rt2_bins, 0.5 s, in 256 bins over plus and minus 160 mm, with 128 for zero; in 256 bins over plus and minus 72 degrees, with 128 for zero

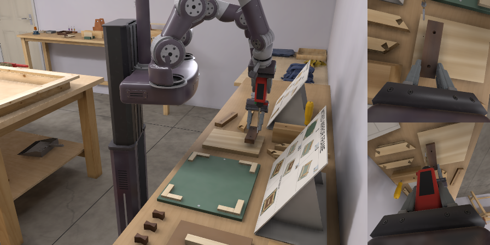R 404 -6 274, 12 39 -91, -96 27 -1, 46. L 401 91 64, -11 -44 -89, -97 26 -1, 39. Base. Camera 229 -1268 659, -10 91 -39, 99 10 0

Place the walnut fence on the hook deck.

0 128 128 128 128 128 128 157 137 125 123 128 128 127 254 128 128 128
